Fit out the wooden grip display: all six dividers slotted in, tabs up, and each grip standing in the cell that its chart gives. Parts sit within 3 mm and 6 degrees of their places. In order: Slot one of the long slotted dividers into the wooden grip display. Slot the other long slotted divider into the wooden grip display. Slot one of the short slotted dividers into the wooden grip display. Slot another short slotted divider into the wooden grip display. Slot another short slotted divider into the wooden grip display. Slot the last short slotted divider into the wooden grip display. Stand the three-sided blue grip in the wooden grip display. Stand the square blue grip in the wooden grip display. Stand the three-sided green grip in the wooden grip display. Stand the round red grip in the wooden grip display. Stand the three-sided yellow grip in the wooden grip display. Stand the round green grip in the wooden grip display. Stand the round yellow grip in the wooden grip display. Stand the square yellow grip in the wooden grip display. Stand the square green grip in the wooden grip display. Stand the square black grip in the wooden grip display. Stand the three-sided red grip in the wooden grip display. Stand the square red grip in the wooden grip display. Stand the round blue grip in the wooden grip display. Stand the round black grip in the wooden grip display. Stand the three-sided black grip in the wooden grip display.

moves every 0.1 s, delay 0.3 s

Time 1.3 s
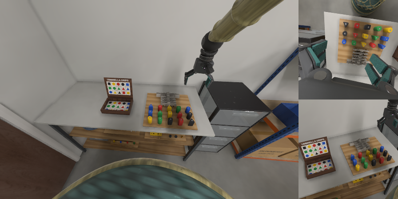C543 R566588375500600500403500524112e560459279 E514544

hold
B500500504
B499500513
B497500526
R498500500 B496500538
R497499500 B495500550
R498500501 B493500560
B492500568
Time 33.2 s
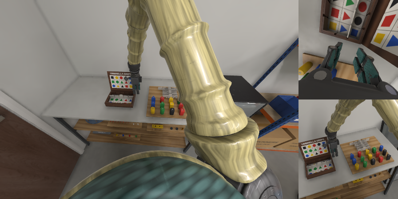C545 R472638412499600500507500600044e500487342 E476546

R554499517e535501511
R554500520500501499500e534503512
R553500523e533505513
R551500524e533507513
R550500525e532509512
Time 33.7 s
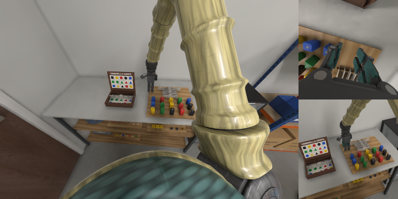C545 R501638419499600500507500600044e520485348 E476546

R549500526e530510512
R545500524e528511511
R540502522e525511510
R531505516e519511509
R522506512e512510508
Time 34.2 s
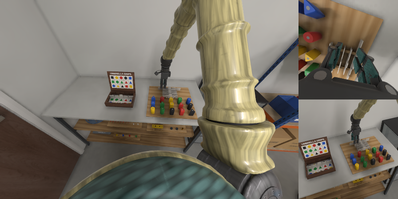C545 R529638433499600500507500600044e538489355 E476546

R512507506e506508506
R504507502e502506505
R500506500e499504504
R499504500e499503502
Re499501501
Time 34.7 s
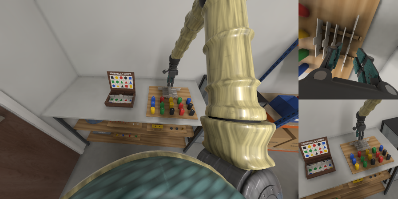C545 R544640441499600500508500600044e548494360 E476546

hold
hold
hold
hold
R500501500500500499469
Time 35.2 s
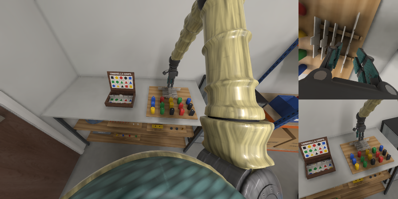C545 R544643441499600500508500600044e548496361 E476546

R500502499
R499504499
R499504499
R500505500
R500506500
R500510499
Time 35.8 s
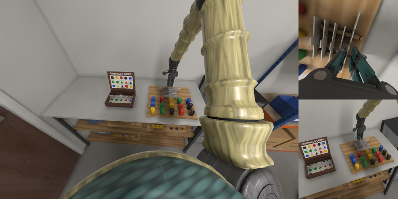C545 R544644441500600500508500600013e547496361 E476546

R500512499
R500512500
R500509500
R500505499
R499502499
